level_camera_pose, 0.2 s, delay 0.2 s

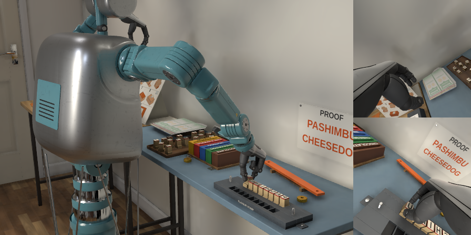R 219 539 1352, -13 98 12, 87 6 49, 5, tips 16 32 124, 16 59 125, 7 45 63. L -172 160 2001, 0 100 0, -77 0 -64, 39, tips 15 -19 124, 24 -74 125, 6 -74 125. Base. Camera 589, -1 24 97, 100 3 0
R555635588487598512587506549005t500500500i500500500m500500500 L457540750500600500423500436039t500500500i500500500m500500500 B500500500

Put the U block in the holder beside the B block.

R554635588493599515587499549000t502518494i503485494 Li500501500
